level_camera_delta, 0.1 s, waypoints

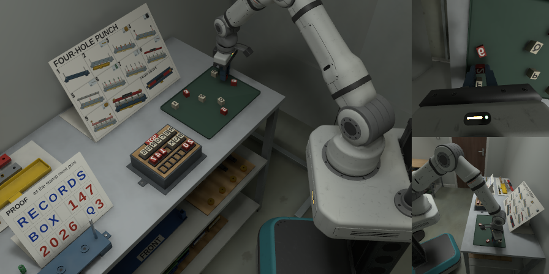R 80 1156 1316, 0 100 1, -44 1 -90, 21. Base. Camera 1948, 1 75 66, 100 -1 0

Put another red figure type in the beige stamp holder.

R496449488500500500479 B499500500
